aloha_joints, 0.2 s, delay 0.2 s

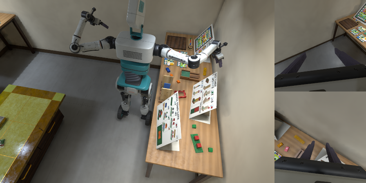R joints 68 129 -70 96 -95 71 37, 175 -775 307, 15 -44 -89, -90 -43 6, 50. L joints 92 124 -47 127 -57 82 -2, 295 420 451, 65 -20 -73, -27 -96 1, 128. Torso joints 388. Base. Camera -1132 -301 1391, 59 14 -80, 24 -97 0
[1.610, 2.161, -0.819, 2.225, -0.997, 1.433, -0.034, 1.00, 1.186, 2.243, -1.218, 1.677, -1.665, 1.235, 0.644, 0.39, 0.388, 0.000, 0.000, 0.000]

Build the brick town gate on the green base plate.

[1.610, 2.160, -0.817, 2.224, -0.997, 1.434, -0.033, 1.00, 1.228, 2.129, -1.380, 1.666, -1.706, 1.071, 0.442, 0.39, 0.388, 0.000, 0.000, 0.000]
